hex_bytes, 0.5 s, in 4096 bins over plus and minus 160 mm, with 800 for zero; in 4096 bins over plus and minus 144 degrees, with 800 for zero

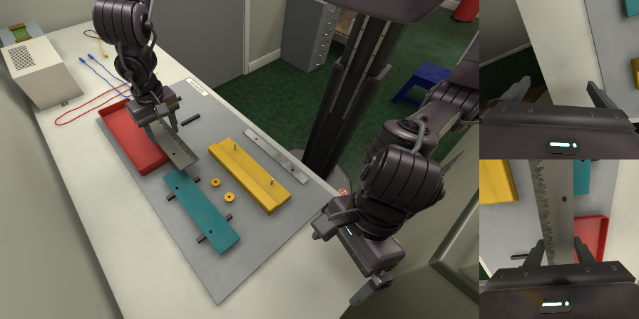R -212 469 440, 0 100 0, -77 0 -64, 56. L 168 444 99, -11 96 -25, -28 21 94, 110. Base. Camera 554, -1 80 60, 100 1 0

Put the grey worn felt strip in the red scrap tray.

6358C8800800800800824800800800800800800000800800800
